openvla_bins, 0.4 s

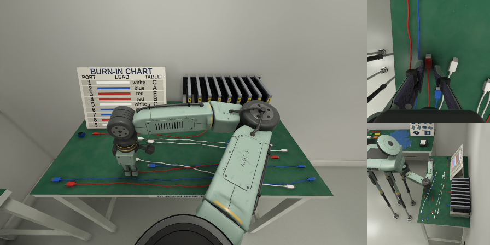R -199 177 564, -13 72 68, -5 -69 73, 23. Base. Head 0 43. Camera 1350, 0 -73 -69

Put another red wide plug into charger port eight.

128 135 134 128 128 128 49 128 128 128 128 128
